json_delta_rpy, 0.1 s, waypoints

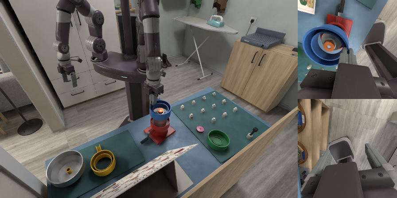R 310 -243 211, 14 -3 -99, -21 -98 0, 94. L 278 324 210, 0 0 -100, -39 -92 0, 4. Base. Camera 843 552 740, -70 -32 -64, -40 92 -1

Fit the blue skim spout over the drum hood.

{"right": {"position": {"x": -1.0, "y": -0.6, "z": 0.1}, "rotation": {"roll": -0.1, "pitch": 0.5, "yaw": 0.2}}, "left": {"position": {"x": -0.7, "y": 0.1, "z": -9.7}, "rotation": {"roll": 0.2, "pitch": -0.1, "yaw": 0.0}, "grip": 0.00}, "base": {"forward": 0.4, "left": -0.4, "turn_left": -0.1}}
